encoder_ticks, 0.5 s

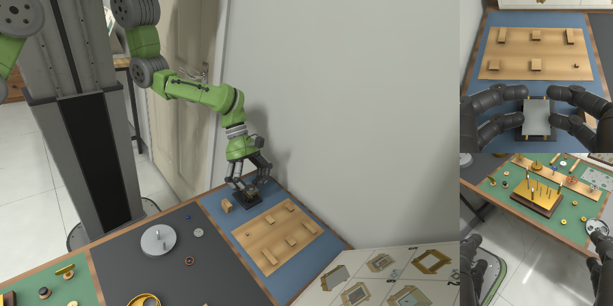R joints 86 -33 59 79 109 -153 55, 255 -445 139, 61 28 -74, 46 -89 5, 126, tips 18 -74 147, 18 74 147, -18 74 147, -18 -74 147. L joints 13 -24 24 98 34 -69 86, 514 242 57, 66 -7 -75, -11 -99 0, 18, tips 18 18 129, 18 -16 129, -18 -21 131, -18 22 131. Torso joints 824. Base. Camera 769 -153 527, -54 58 -61, 66 74 12
3031,1673,2714,2948,3283,305,2673,126,18,-74,147,18,74,147,-18,74,147,-18,-74,147,2200,1776,2319,3166,2437,1257,3031,18,18,18,129,18,-16,129,-18,-21,131,-18,22,131,824,0,0,2048

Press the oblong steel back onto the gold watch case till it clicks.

3031,1673,2714,2948,3283,305,2673,126,18,-74,147,18,74,147,-18,74,147,-18,-74,147,2201,1778,2315,3162,2437,1265,3025,30,18,24,130,18,-24,130,-18,-24,130,-18,24,130,824,0,0,2048
